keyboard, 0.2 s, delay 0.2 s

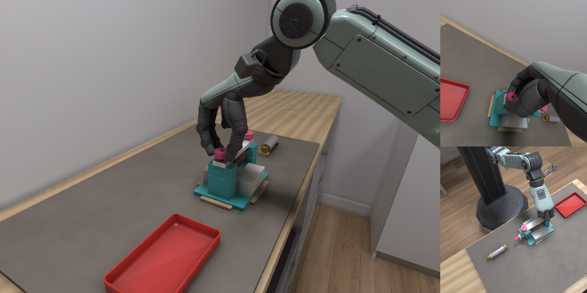R 10 205 444, 0 100 0, -70 0 72, 21, tips 20 36 148, 31 77 149, 8 76 149, -13 49 75. Camera 334, 1 41 91, 100 -2 0

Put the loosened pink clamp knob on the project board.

> q16 x15 ring 0 1 -1
